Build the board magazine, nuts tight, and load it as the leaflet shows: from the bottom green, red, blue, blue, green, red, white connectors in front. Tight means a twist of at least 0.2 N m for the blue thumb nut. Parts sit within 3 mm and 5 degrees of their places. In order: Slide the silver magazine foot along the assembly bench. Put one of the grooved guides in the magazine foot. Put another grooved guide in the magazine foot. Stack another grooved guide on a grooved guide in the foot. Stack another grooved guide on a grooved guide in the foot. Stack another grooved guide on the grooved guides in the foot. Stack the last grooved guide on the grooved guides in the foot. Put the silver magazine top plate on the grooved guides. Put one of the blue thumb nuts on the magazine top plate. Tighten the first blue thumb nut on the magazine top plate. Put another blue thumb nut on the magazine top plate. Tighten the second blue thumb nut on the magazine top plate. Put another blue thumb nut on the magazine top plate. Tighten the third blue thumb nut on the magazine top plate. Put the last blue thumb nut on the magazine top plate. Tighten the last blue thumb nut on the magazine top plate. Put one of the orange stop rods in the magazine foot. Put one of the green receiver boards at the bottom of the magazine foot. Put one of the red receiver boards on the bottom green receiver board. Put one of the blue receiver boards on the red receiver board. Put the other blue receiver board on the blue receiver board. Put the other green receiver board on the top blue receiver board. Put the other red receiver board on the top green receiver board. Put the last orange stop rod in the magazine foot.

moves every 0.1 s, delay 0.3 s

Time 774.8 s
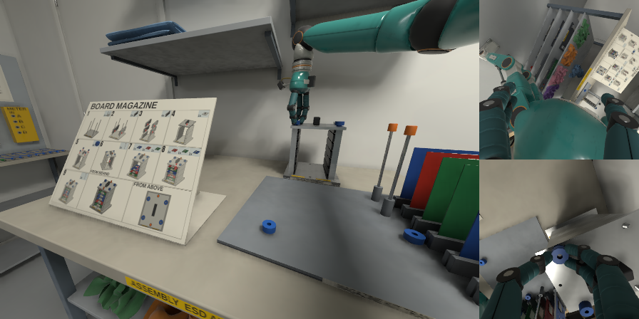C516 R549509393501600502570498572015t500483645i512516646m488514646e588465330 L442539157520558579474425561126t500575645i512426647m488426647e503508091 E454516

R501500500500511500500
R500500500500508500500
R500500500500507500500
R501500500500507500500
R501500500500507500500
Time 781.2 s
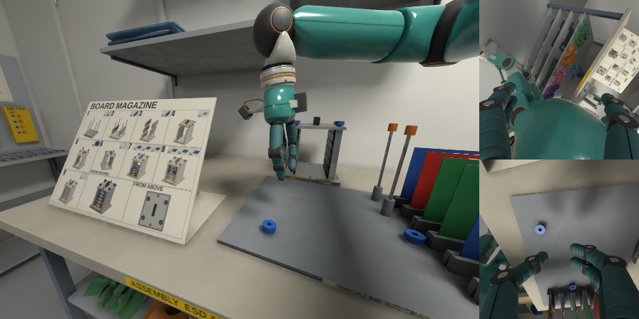C516 R520532321515599495535500594033t500474645i512525646m488524647e584477333 L442539157520558579474425562126t500575645i512426647m488426647e503508091 E454516

R500514498500498500500
hold
R500501500
hold
hold
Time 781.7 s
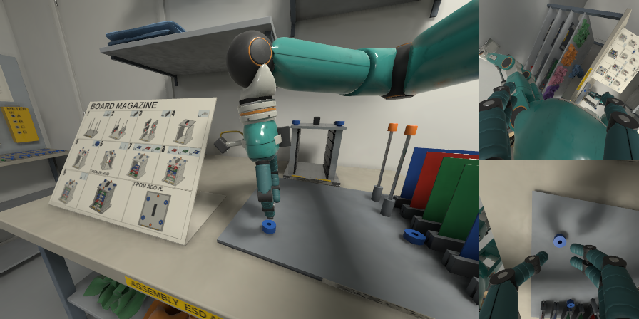C516 R515543314517598497519500598033t500474645i512525646m488524647e578484334 L442539157520558579474425561126t500575645i512426647m488426647e503508091 E454516

hold
R500511501
R500522502499501500500
R500524501
R499521500
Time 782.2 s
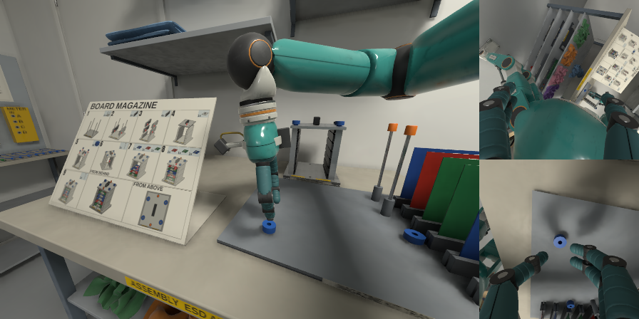C516 R515547315517598496519500598033t500474645i512525646m488524647e578485334 L442539157520558579474425561126t500575645i512426647m488426647e503508091 E454516

R500513500
hold
hold
hold
R499500500t500504500i500496500m500495500
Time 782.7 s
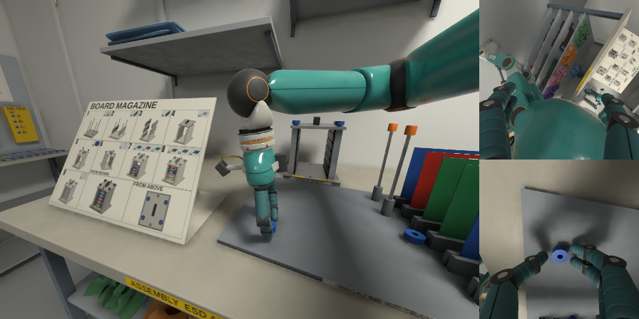C516 R515554315517598496520501598033t500474645i512525646m488524647e578490333 L442539157520558579474425561126t500575645i512426647m488426647e503508091 E454516

R499501500
R500501500t500504500i500496500m500495500
Rt500504500i500496500m500495500
Rt500504500i500496500m500495500
Rt500504500i500496500m500495500
Rt500499500i500496500m500499499
